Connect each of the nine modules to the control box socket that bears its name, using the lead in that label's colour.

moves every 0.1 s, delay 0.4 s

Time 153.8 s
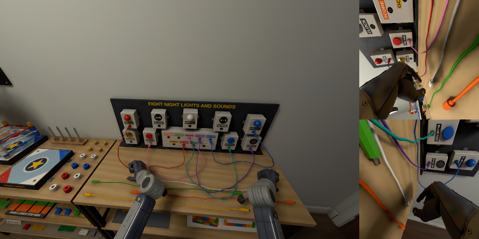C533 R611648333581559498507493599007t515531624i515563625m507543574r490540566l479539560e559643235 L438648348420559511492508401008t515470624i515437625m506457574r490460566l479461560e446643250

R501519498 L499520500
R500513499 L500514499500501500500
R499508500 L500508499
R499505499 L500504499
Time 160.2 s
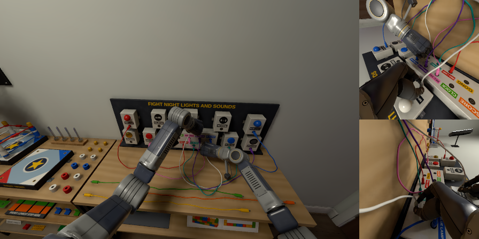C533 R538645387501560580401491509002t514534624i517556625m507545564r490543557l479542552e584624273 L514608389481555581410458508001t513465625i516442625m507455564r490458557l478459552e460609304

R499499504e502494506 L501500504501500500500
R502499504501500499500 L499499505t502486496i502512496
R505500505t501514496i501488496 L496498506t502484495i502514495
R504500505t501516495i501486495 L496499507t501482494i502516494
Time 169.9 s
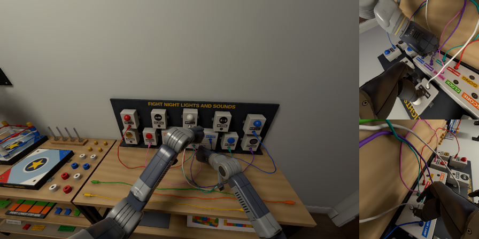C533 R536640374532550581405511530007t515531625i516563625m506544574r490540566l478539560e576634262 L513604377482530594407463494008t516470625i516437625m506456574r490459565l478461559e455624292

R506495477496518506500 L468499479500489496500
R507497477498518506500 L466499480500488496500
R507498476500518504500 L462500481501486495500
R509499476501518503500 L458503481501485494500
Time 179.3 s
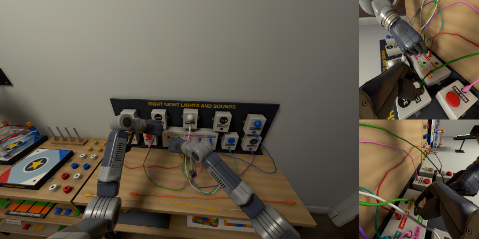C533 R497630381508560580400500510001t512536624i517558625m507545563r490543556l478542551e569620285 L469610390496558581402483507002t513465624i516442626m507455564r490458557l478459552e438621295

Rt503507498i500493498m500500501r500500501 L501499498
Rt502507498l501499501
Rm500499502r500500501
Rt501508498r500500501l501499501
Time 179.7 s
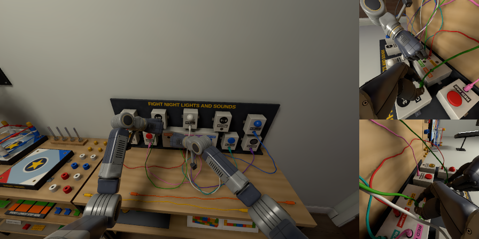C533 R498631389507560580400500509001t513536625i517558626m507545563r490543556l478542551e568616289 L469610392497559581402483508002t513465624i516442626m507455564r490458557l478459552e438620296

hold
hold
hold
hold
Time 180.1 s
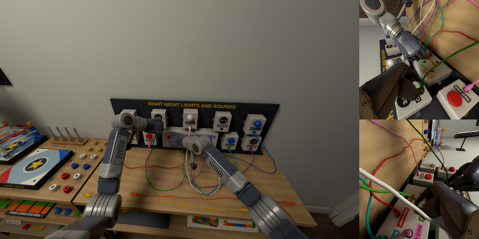C533 R498631389507560580400500509001t514535625i516558626m507544564r490543557l478541552e568616289 L469610392497559581402483508002t513465624i516442626m507455564r490458557l478459552e438620296

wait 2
R501499503497501500500t500509497i501490497 L501499501498499501500t501491497i502509497m500501501
R501498506495503501500t500511496i502489496m499501499 L502499503496499501500t501489497i502511496l501500500
R501497505496502501500i502488496r500500499l500501499 L502499503m500500499r500500499
R500499503m500501499 L501499503l500499499
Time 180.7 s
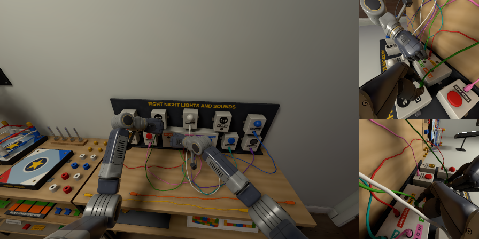C533 R498631389507560580400500509001t514535625i516558626m507544565r490543558l479541552e568616289 L469610392497559581402483508002t513465624i516442626m507455564r490458557l478459552e438620296

R501498503m500500499 L501499502t502488497r500499499
R501499503t502512497r500501499 L501499503r500499499
R500499504m500500499 L501499504
R501499505501501500500 L502499504
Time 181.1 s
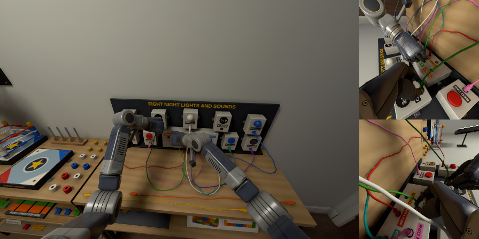C533 R498631391508564577401500511001t513535624i516558626m506545564r490542557l478541552e566614292 L469611393495561579402482508001t513465624i516443625m507456564r490458557l478459552e438618298

R503499505t501514495i502487495 L500499504501500500500t502487496i501512496
R505500506t501517494i503485494 L498500505t502485495i502514495
R504500507t501519493i503483493 L498500506501499500500t503482494i503516494
R503500507t502521492i503481492 L500500506t502480493i503518493
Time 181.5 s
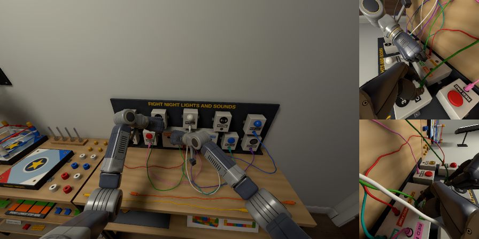C533 R498631393509564576401500511001t513535625i516557626m506545563r490543556l478542551e565612293 L470610395496562579402483508001t513465625i516443625m507455563r490457556l478458551e439617300

Rt502523491i503480491 L501501505t503479492i503520492
Rt502524490i504479490 Lt503476490i504522490
Rt502524491
Ri504479491 Lt503477491
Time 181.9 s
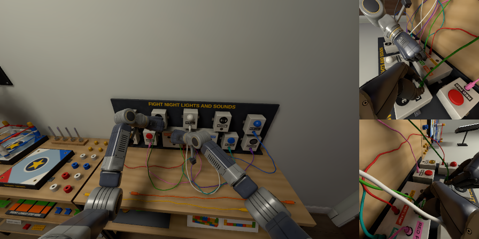C533 R499631395509564577401500511001t513535624i517557625m506545563r490543556l478542551e565612295 L470610397495561579402483508000t513464625i517443625m507455563r490457556l478458551e439616301

Lt503478491i504521491
R502500502t502522492i504481492 L500500501500500500500t503479492i504519492
R501500499t501516495i502486495 L500500499t502484495i503514495
R500500498t500505499i498494498 L501501498t500495499i498506498
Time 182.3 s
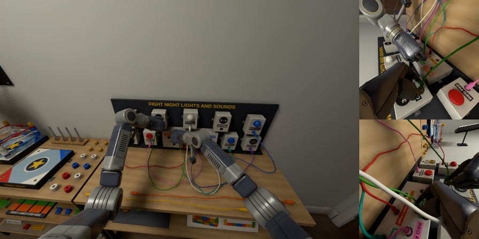C533 R499631395509564576401500511001t513535624i516556625m507545563r490543556l478542551e565612295 L470610397495561579402483508000t513464624i516443625m507455563r490457556l478458551e439616301

Rt501498501i495501500 Lt500501500i495499499
R500499499t503497500i499502500 Lt501502500i498498500
Rt503497500i499503500 Lt501503500i498497500
Rt502497499i499503499 Lt501504500i499497500
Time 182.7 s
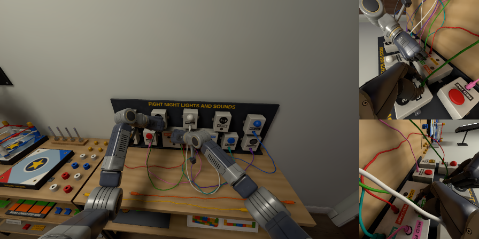C533 R499631394509564577401500512000t511536624i519556625m506545563r490543556l478542551e565612293 L469610396495561579402483507000t513464624i520443626m507455563r490457556l478458551e439616300

Rt501497500 Li499498500
Rm500500502r500499502l500499501 Li499498500m500501503r500501502l500501501
R500499498501499500500i499502500m500501504r500498505l500500503 L500499497501501500500t501500500m500500504r500502506l501502505
R500502493508499499500t501500500i499502501m500499504r500499504l500499504 L499501493508502500500m500500504r500501504l501501503
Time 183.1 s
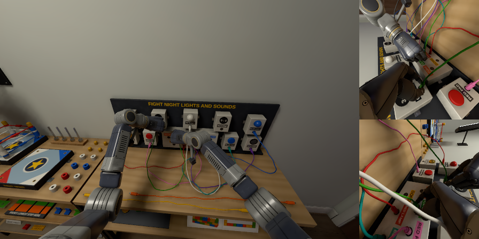C533 R499631394509563577401500512005t513532625i516559625m506545563r490543556l478542551e565612293 L470611396495561579402483507005t513468625i516440625m507455563r490457556l478458551e439617299

R500504486515499498500t501501500m500498507 L498504489515503499500t501499500i500499500m500500507r500503504l501501505
R499505483519499498500m500499506r500498504l501497504 L498505486519503499500r500502504l501501504
R498504484519498499500m500501504l501498503 L498503486518503499500m499500505
R499503490512499499500m500500502r500499503l501499503 L499502491511502499500l500500502
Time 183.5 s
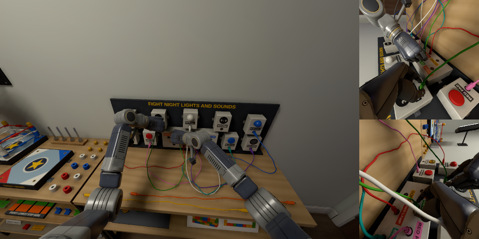C533 R499631394509562578401500511009t514530625i516562625m507545565r490542560l478541553e566614291 L470610395496559580402483508008t514470625i515438626m507456566r490459560l478460554e439619297

Rm500500502r500500502 L500501497504501500500r500499502l500500501
R500499500 Lm500500501
Rr500500501l500500501
R501499498t500501500i500499500m499500501 Lt500497500i500503500
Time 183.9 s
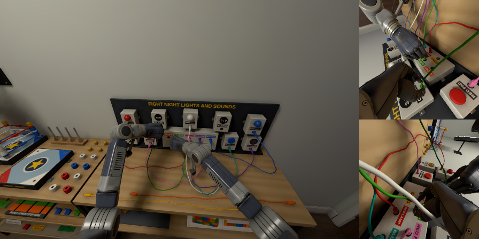C533 R498632388508540591400500509008t515531625i515563626m507544572r490540564l479539558e568625281 L469612391501538593402482508008t514469624i515437626m506456573r490461564l479461559e439629286

R503499498503499500500t501506499i501495499m499500500l500501500 L500499499502501499500t501495499i501505499m500500499r500500499
R505500499505499500500t500503500i500497500m500500501 L499500500504501499500t500498500i500503500m501500500r499500500
Rt501504499i501496499m500499500 Lt500496499i500504499m500500499r500500499
R501500499t500499500i500501500l500500501 L499500500t500501500i499499500m500500501r500500501
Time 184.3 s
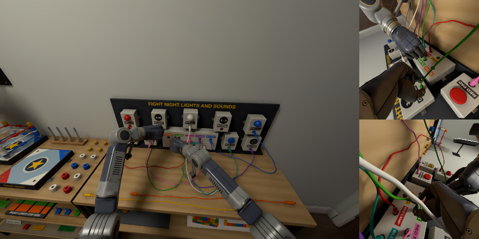C533 R498632388509538592400500509008t515531625i515563626m507544574r490540566l479539559e568625281 L469612391501536593402482508008t514469624i515437626m506456574r490460566l479461559e439629285

Ri500501500 Li500499500
Rt500503501i500498501 Lt500497501i500503501
hold
Rt500505500i500495500 Lt500495500i500500499
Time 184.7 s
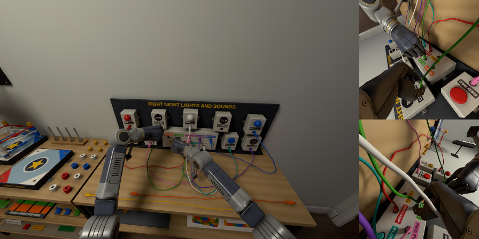C533 R499632388508534594400500508002t515535624i516559625m506544574r490540566l479540559e569625280 L469612391502533594402482508002t515465624i516441625m507456574r490460566l479461559e439630284

Rt500506500i501494500 Lt500497499i501504499r500500499
Rt500501499i501494499 Lt501493497i502509497m500500497r500500497l500500498
Rt500507498i501493498m500501500l501500499 L501499499t501493497
Rt500512497i501490497m500500497r500500497l501500497 Lt501493498m500500497r500500497l501500497
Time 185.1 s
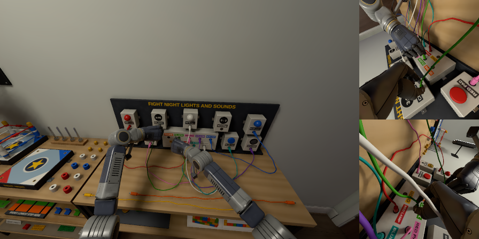C533 R499633388508534594400500508000t515537625i516557626m506543574r490540566l478539560e569626280 L468612391502533594402482509000t515464625i516442626m506456575r490460566l479461559e439630284

Li501507498m500500497r500500497
Ri502490497m500500497r500500497l500500497 Lm500500497r500500497l501499498
Ri502489496m500500497r500500497l500500498 Lt500494498i500506498m500500497r500500497l500500498
Rt501511496m500500497r500500497l500500498 Lt500496499i500504499m500500497r500499498l500499498
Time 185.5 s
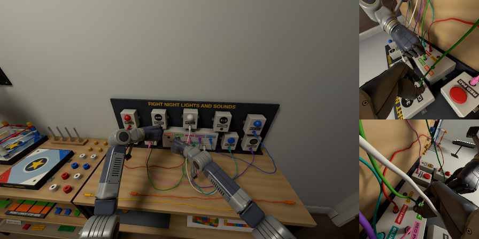C533 R499633388508534594400500508000t515537625i516555626m506543574r490540566l479539560e569626280 L469612391502533594402482509000t515463624i517444625m506456572r490460564l478461558e439630284

Rm500500497r500500497l500501498
hold
R499499500m500500497r500501498l500501498 Lm500500501l500500501
R496498501
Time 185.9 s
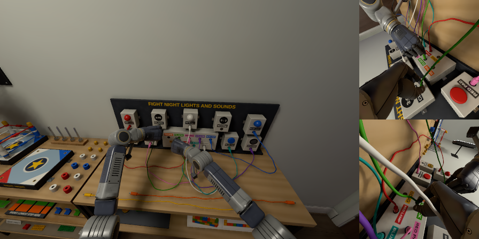C533 R499633388508534594400500508000t515539625i516555626m506543569r490540561l479540556e569626280 L469612391502533594402482509000t515463624i516445625m506456568r490460560l479460555e439630284

R496498502t501509497i501491497m500500499r500501500
Rt500502499i500498499m500500502r500500503l500500502
R500499501t500495499i499505499m500500507l500500503
Rt500492499i499508499m500501505r500500507l500499504
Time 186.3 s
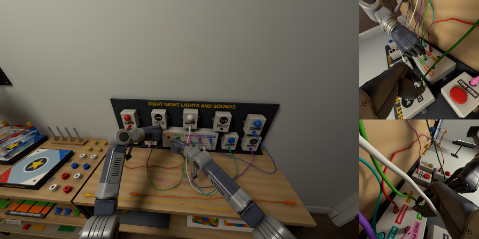C533 R499632388508534594400500508000t515539625i516555626m506543566r490540558l478541553e568625280 L469612391502533594402482509000t515463625i516445626m506456567r490459560l478459554e439630284

Rt500492499i499508499m500501504l500500503 Lt501494498i501505498
Rt500495500i499506500m500500502r499500503l500500502 Li501506498m500500499l501500499
Rt500499500i500502500m500500502r500500501 Lt501493498i501507498r500499499
Rl500499501 Lt501492498m500500498l500500499
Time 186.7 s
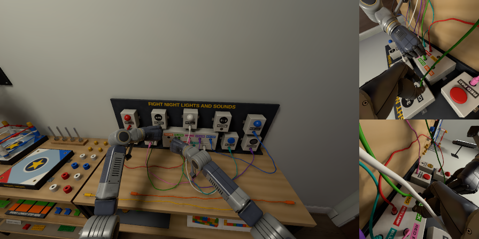C533 R498632389508534594400500508000t515537625i516556626m506543568r490540561l478541555e568625281 L469612391502533594402482509000t515463625i516445626m506456568r490459560l478459555e439630285

R500500498501500500500m500500501 Lr500499499l500500499
R501500498l501499501 Lm500499498r499499499
R501500499501500500500l501499501 Li501508497l500499499
Lr500500499
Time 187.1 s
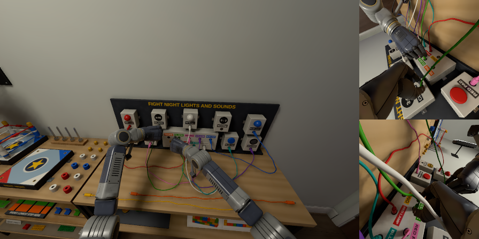C533 R498632389508534594400500509008t515530624i515563625m506544573r490540566l478540558e568625281 L469612391502533594402482509000t515463624i517445626m506456567r490459559l479459554e439630284

hold
hold
R500497498t500503500i500497500
R500495497t500504500
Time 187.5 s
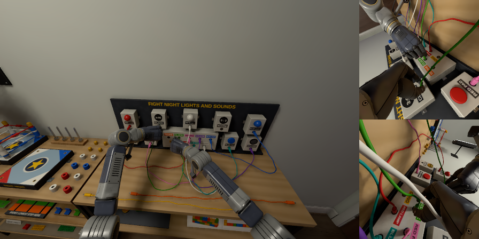C533 R498632389508533594400500508008t515531624i516563625m506544574r491540566l479539559e568625280 L469612391502533594402482509000t515463625i517445625m506455565r490458558l478458553e439630284

R500496497i500497500
Rt500503500i500497500
Rt499503500i500497500 Li501506498
Ri500497500 Li501507498
Rt500503500i501496500
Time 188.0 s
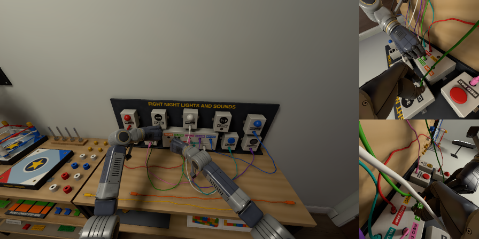C533 R498631388508533594400500508004t515534624i516561625m506544574r491540566l479539559e568626280 L469612391502533594402482509000t515463625i517445625m506455565r490458558l478458552e439630284

Rt500503500
Rt500504500i500496500 Lt501491497i501508497
Rt501502499i500498499
Rt501507498i501493498m500500497r499500497l500501498
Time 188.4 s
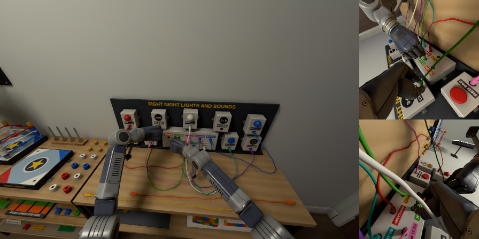C533 R498631388508533594400500508000t515537624i516557625m506544574r491540566l479539559e568626280 L469612391502533594402482509000t515463625i517445626m507455565r490458558l478458552e439630284

Ri501493498l501500497 Lt501494498i501505498
Ri501493498m500500497r500500497l501500497 Lt501493498i501506498m500501501r500500501l501501501
Rm500500497r500500497l500500498 Lt501492498i501507498
Rm500500497r500500497l500500498 Lt500494499i500505499
Rm500500497r500500497l500500498 Lt500494498i500506498m500500501r500500501
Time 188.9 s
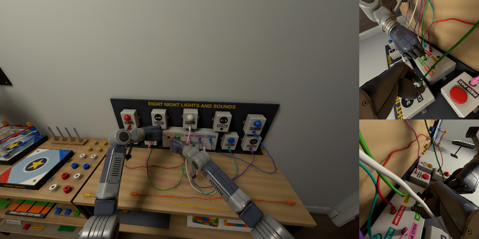C533 R498631388508533594400500508000t515538624i516555625m506544572r490540564l479539558e568626280 L469612391502533594402482509000t515463624i517445625m507455565r490458558l478458552e439630284

Lt501492498i501507498
R500499501m500500497r500501498l500501498 Lt501491497i501508497
Rm500500498r500501499l500501499 Lm500500499r500500499l500500499
R500499501t500504499i500497499m500500501r500501501l501500501
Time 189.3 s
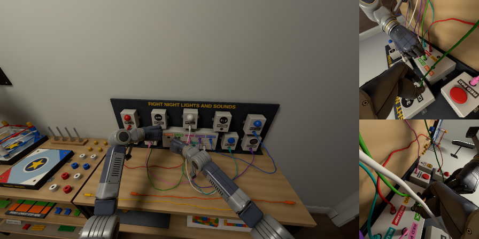C533 R498631388508533594400500508000t515538624i516555625m506544568r490540560l479539555e568626280 L469612391502533594402482509000t515463625i516445626m507456566r490458559l479459553e439630284

Rt500497500i500503500m500498504r500500502l500500502 Lt501493498i501506498
Rt500493500i499508500m500500503r500499506l500499505 Li501507498
Rt500493500i499508500m500498504 Li501506498m500500501r500500501l500500501
Rm500499504r500500504l500499504 Lt501492498i501507498
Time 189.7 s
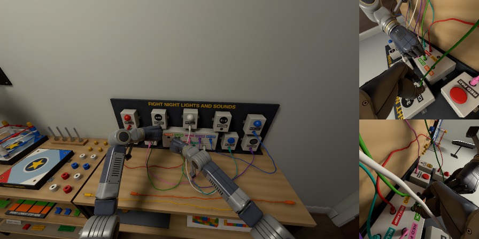C533 R498631388508533594400500508000t515538624i516555625m506544566r490541559l479540554e568625280 L469612391502533594402482509000t515463625i516445626m507456566r490458558l479459553e439630284

hold
Rm500501502 Lt501491497i501508497m500500499r499500499
Ll500499499
R501502499499501499500m500501501
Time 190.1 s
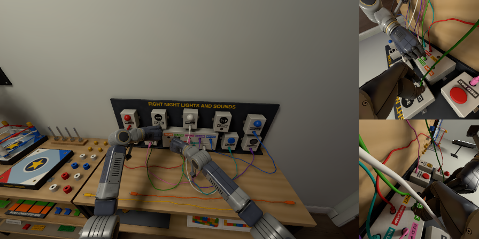C533 R498631389508533594400500509006t515531624i515563625m506542572r490540565l478539559e568625280 L469612391502533594402482509000t515463625i516445626m507456566r490458559l478460553e439630284

R502504499i500499500 Lm500500499
hold
hold
hold
R500499498500499501500t500502499i500498499
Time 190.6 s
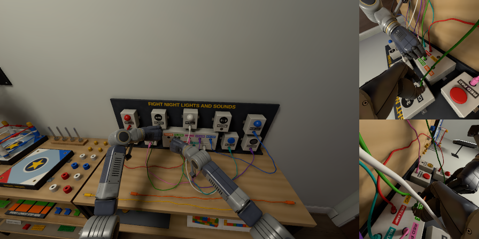C533 R498632389509534594400501509008t515531624i515564625m507543574r490540566l478539560e567626280 L469612391502533594402482509000t515463625i516445625m507456565r489458558l478459553e439630284

R499499498501499501500t501506498i501494498m500500498r500500498l501501498
Rt500504500i500496500m499500500r499500500l501501500
Ri500499501m500500501r500500501
Ri500499501l500500501
Rt500503500i501496500
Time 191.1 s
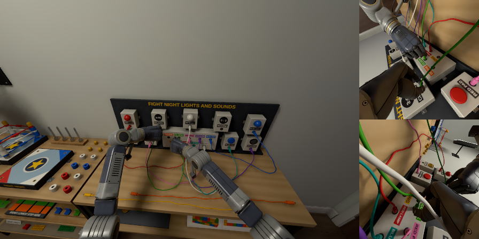C533 R498632388508534594400500509007t515531624i515562625m507543574r490540566l478539560e568626280 L469612391502533594402482509000t515463625i516445625m507456565r489458558l478459553e439630284

Rt500504500
Rt500504500i501495500
Rt499500500i500499500
Rt500504498i500495498m500500498r500500498l500500499
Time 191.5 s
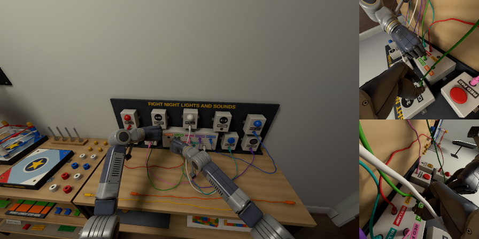C533 R498632388508533594400500508001t515535624i516559625m506543574r490540566l479539560e568626280 L469612391502533594402482509000t515463625i516445625m507456565r489458558l478459553e439630284

Rt500506498m500500497r500500497l500500497
Rt501507498i501494498m500500497
Ri501494498m500500497r500500497l501500497
Rm500500497r500500497
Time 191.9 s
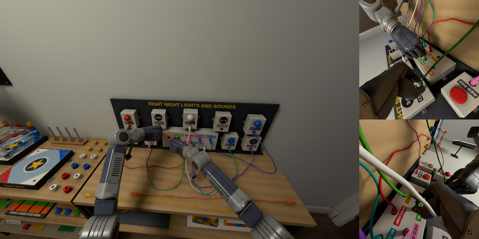C533 R498632388508533594400500508000t515537625i516556626m507543574r490540566l479539560e568626280 L469612391502533594402482509000t515463625i516445625m507456565r489458558l478459553e439630284

Ri501493498m500500497l501501498
Rm500500497r500500497l500500498
Rm500500497l500500498
R501499501m500500497r499501498l500501498 L501500502
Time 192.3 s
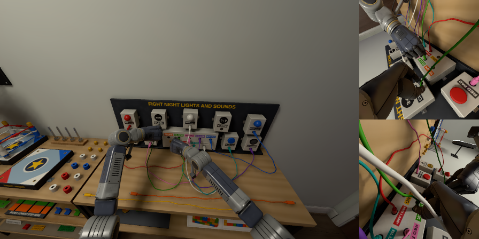C533 R498632388508533594400500508000t515538624i516555625m507544570r491540562l479539556e568626280 L469612391502533594402482509000t515463625i516446625m507456565r489458558l478459553e439630284

R502500504 L501501504
R504500507 L501500506
R506501510501501500500t500507498m500501499r500501499 L500500510501499500500
R508502515501502500500 L500500515
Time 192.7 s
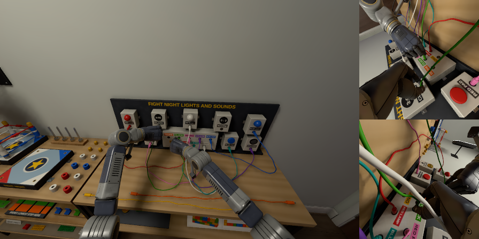C533 R498632388508533594400500508000t515537624i516555625m507544566r491540559l479540554e568626280 L469612391502533594402482509000t515463625i516446625m507456565r489458558l478459553e439630284

R509502519501502499500 L499501519502499500500
R508502516 L499500518
R508502514 L499500516
R505501509500501501500 L500499511
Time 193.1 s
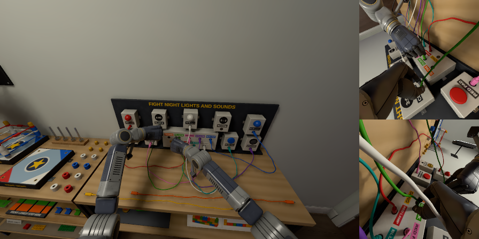C533 R499632392508533594400500509000t516537624i517554625m507545565r490541558l479541553e568624284 L469613394502533594402482509000t516464625i516447625m507456565r489458558l478459553e439629287

R502500503499500501500 L501497506500499500500
R502499502 L501497506
L501498507
L500499507501500500500
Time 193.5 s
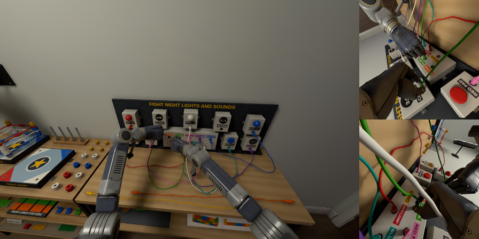C533 R499632393509532594400500509000t516537624i517554625m507545564r490542558l479541553e568624285 L469613395502532595402483508000t516465625i517448624m507456565r489458558l478459553e439629289

hold
hold
hold
R501499500 L501499503
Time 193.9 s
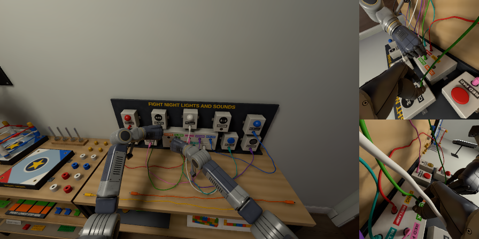C533 R498632391508533594400500508000t516537624i517554625m507545564r490542558l479541553e568624283 L469612393502533594402483508000t516464625i516447625m507456565r489458558l478459553e439629287

R499498496500500500500r500501499 L502499502
R499498496t500504499i500497499m500500502r500500501l500500501 L502499503
Rt500498500i500504500m500501504r500500504l501498503 L500499505
Rt500494500i499508500m500499505r500497505l501498505 L499499509501499500500
Rt500494500i499508500m500499504r500499506l500500504 L498499511
